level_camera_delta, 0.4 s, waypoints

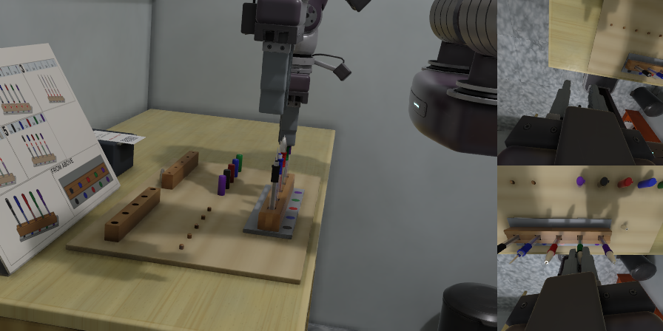R 92 234 1122, 0 100 0, -3 0 100, 10. L 41 113 755, 0 100 0, 17 0 99, 34. Base. Camera 369, 2 25 97, 100 -9 0

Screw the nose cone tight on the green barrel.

R500501500499605500490 L500500500 B500500500
